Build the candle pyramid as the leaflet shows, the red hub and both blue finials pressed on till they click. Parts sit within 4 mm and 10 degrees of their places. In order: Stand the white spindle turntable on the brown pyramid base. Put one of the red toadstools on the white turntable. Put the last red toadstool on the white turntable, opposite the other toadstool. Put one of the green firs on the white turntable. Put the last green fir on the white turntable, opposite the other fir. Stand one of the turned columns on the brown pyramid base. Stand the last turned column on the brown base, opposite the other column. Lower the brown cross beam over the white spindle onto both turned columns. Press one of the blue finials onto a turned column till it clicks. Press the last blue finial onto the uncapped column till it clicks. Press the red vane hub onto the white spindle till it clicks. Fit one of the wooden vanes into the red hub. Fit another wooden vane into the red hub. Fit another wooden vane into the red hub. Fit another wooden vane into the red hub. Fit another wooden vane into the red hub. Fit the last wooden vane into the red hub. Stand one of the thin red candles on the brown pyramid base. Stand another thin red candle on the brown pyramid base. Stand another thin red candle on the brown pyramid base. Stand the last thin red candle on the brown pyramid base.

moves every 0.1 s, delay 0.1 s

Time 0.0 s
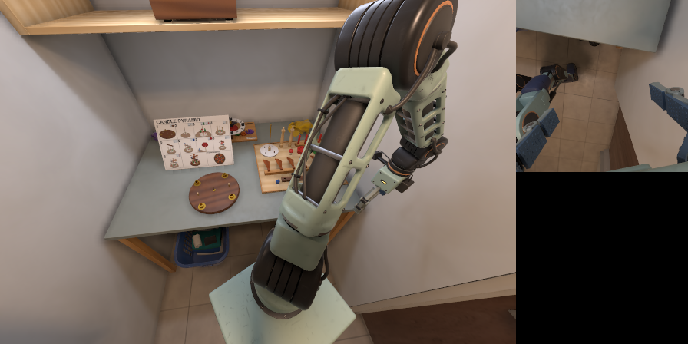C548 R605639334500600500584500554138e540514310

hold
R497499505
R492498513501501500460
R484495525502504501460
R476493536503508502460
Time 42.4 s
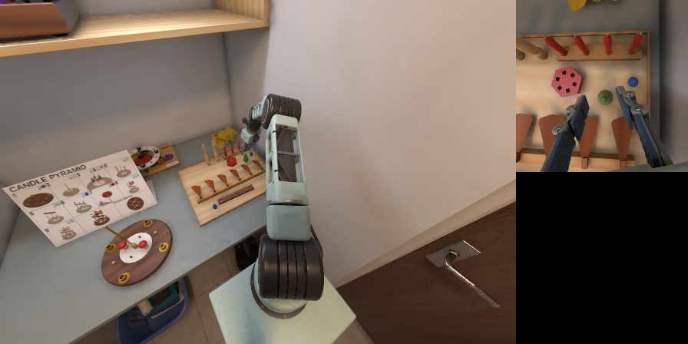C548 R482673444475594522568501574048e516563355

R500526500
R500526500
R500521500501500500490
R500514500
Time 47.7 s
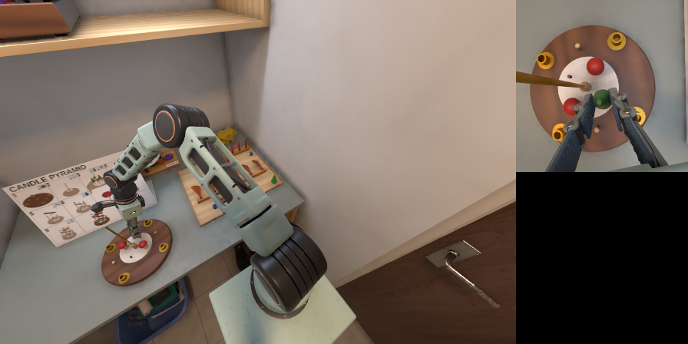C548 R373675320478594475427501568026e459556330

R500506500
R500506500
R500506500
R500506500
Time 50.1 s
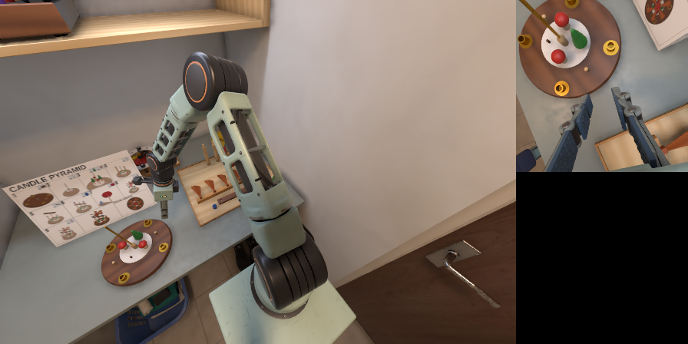C548 R405664339469595489466500594035e481534330

R548500525500518499500
R549501525500519498500
R548502525500519498500
R547502524500519499500
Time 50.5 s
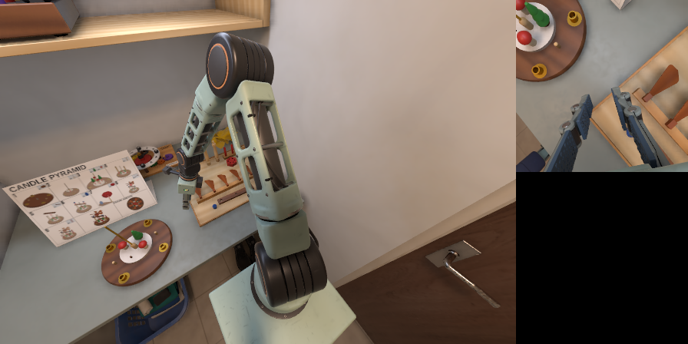C548 R426664350469595497494500600035e493527329

R549501525500519499500
R549501525500519499500
R547501525500518498500
R548501525500519498500
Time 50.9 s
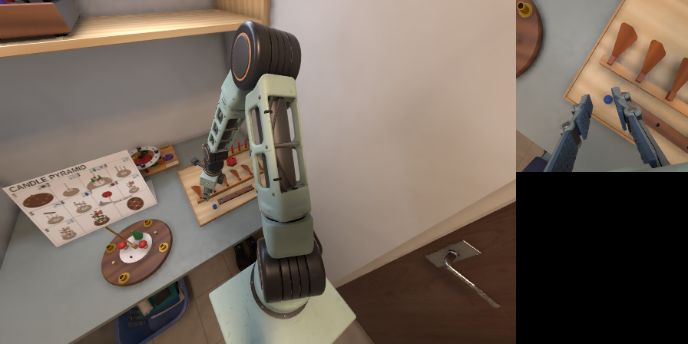C548 R447664361470595506522500597035e504524328

R548501524500519499500
R549501525500519499500
R548502524499519499513
R548502525499519499500
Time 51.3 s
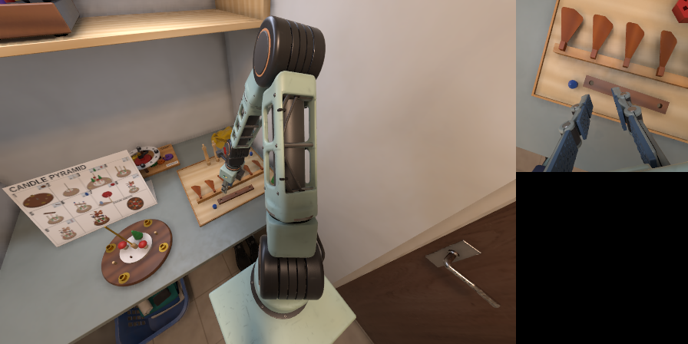C548 R471665373475596515552501585036e515522327

R548501524499518499500
R548501524500518499500
R548501525500519499500
R548501525499519499500
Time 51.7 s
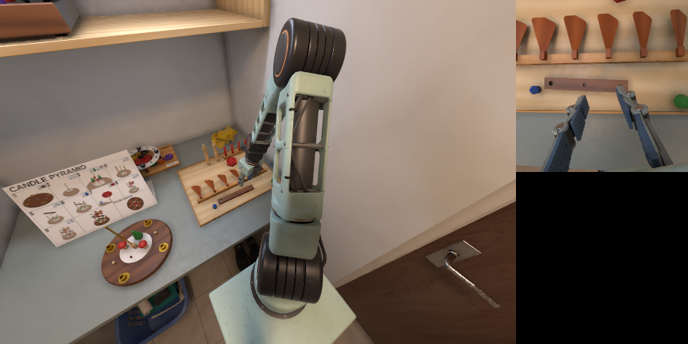C548 R489665382480596519571501570048e520523328

R548501525499519499500
R548501524500519499500
R549502524500519499500
R544504522499517499500
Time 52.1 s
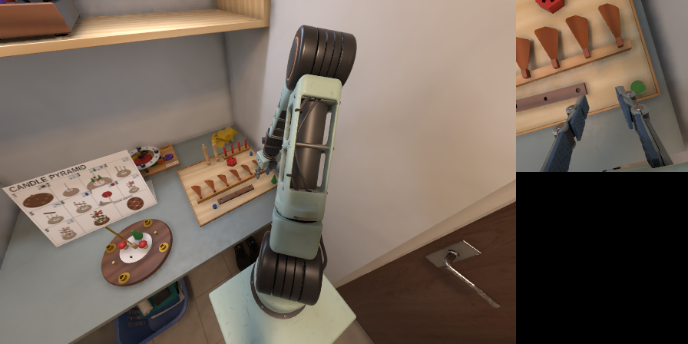C548 R512666394487596523590501544048e527525330

R539507520499515499500
R526510513500510499500
R513512506
R503509501
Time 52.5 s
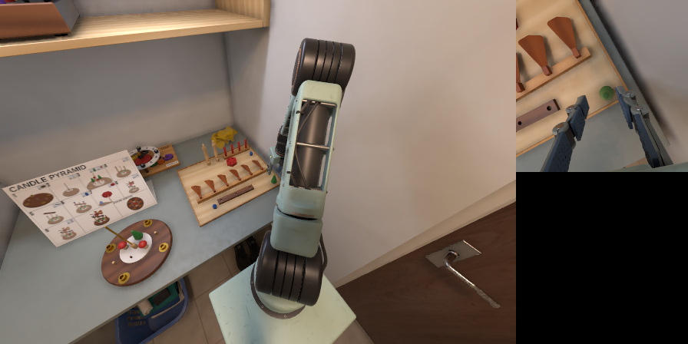C548 R524669400491597524595501530048e529529333

hold
hold
hold
R500506500
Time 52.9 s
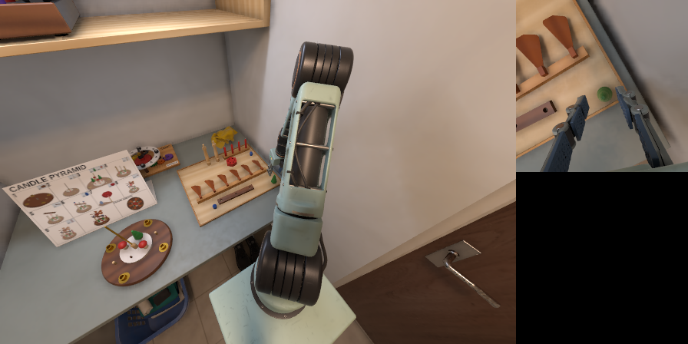C548 R524671400492597524595501530048e529530334

R500512500
R500520501
R500525501
R500526500
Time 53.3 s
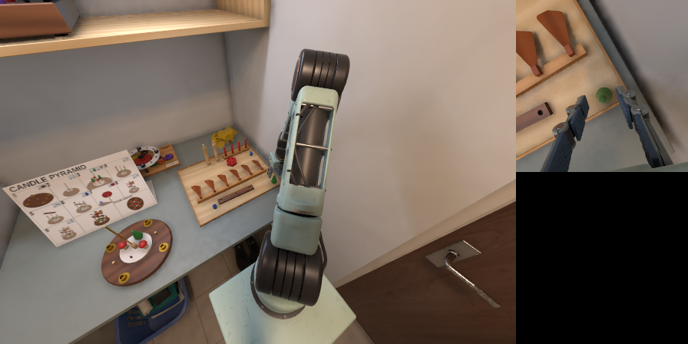C548 R524677401492597524595501530048e530534337

R500521500500500500490
R499513500
R500508500
R500504500
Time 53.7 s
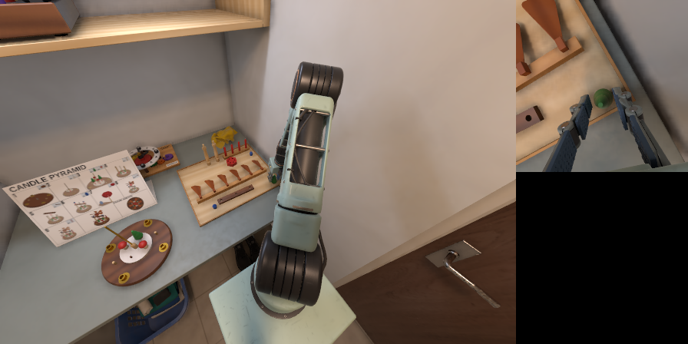C548 R524685401492597524595501530038e531540342

hold
hold
R500499500500500500485
hold
R500500500
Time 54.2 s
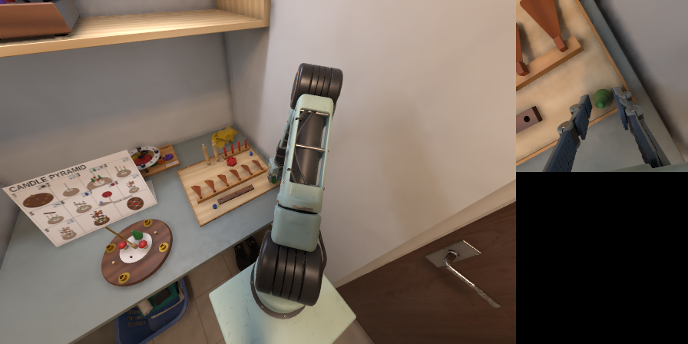C548 R524686401492597524595501530033e531541342

hold
hold
R500500500500500500496
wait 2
R499492499
R496482497
